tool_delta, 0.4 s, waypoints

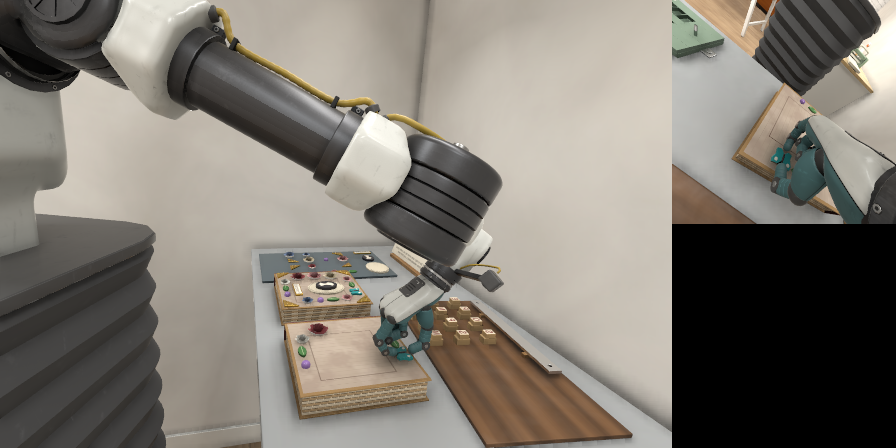R 132 353 543, 0 100 1, -97 0 -25, 12, tips 18 28 107, 18 64 108, 6 45 63, -10 43 56, -22 42 51. Base. Camera 398, 1 23 97, 100 -5 0

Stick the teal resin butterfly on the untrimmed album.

R500501513500500500488t500509495i502490495m500500500r500500500l501500500 B500500500
